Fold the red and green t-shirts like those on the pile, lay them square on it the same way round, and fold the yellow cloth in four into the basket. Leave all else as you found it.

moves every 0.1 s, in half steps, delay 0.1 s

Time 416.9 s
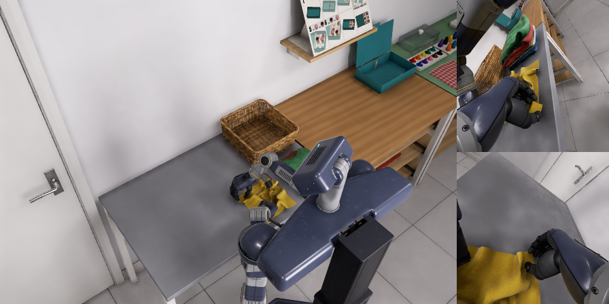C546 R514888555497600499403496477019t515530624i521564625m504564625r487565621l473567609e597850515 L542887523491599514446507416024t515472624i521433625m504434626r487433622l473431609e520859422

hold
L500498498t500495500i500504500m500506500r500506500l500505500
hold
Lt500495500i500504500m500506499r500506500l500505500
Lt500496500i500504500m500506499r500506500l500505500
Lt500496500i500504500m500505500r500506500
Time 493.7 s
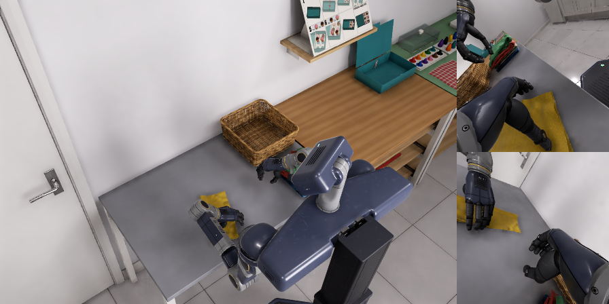C546 R542860557484598506407483532034t515522624i521571625m504571625r488572622l472574609e607857495 L501889513507600504411508455096t515518621i521397625m504397626r488396622l473401605e511855441

L506500500t500492503
L506500500t500493502
L504502500500500500500
L504502500t501495501
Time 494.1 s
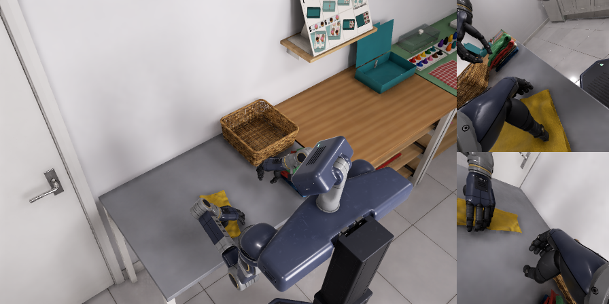C546 R541860557484598506407483532034t515522624i521571625m504571625r488572622l472574609e607857495 L502888514506600503411507455096t514510624i521397625m504397626r488396622l473401605e511855441

L506500500500500500500
L506500500t501496501
L506502500500500500500
L506502500t500499501
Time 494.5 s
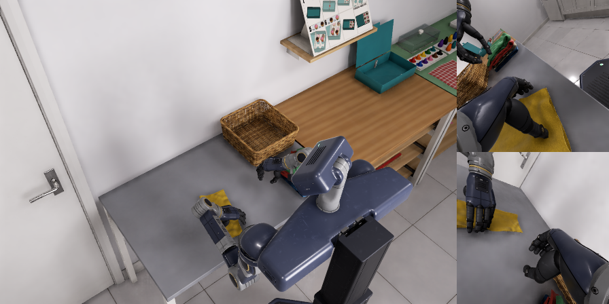C546 R541860557484598506407483532034t515522624i521571625m504571625r488572622l472574609e607857495 L503889515505600502411506455096t515508624i521397625m504397626r488396622l473401605e511855441

L506500500
L506500500500500500500
L506502500
L504502500
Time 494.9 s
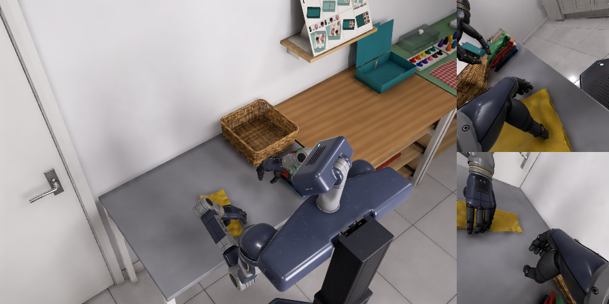C546 R541860557484598506407483532034t515522624i521571625m504571625r488572622l472574609e607857495 L504889515505600502411505455096t515509624i521397625m504397626r488396622l473401605e512855441

L504500500500500500500t500498500
L506500502t500498500
L506500502
L506500500
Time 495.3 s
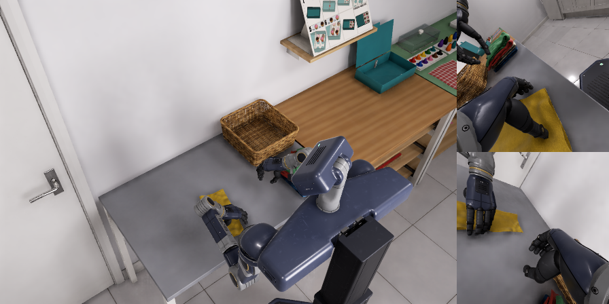C546 R541860557484598506407483532034t515522624i521571625m504571625r488572622l472574609e607857495 L505889516505600501411505455096t515508624i521397625m504397626r488396622l473401605e512855441

L506500500t500499500
L506500500
L504502500500500502500
L504502500
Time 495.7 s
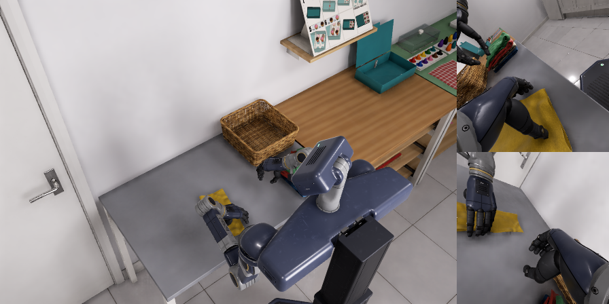C546 R541860557484598506407483532034t515522624i521571625m504571625r488572622l472574609e607857495 L506889516504600501411504455096t515509623i521397625m504397626r488396622l473400605e512855441

L506500500t501497500
L506500500
L506500500
L504500500
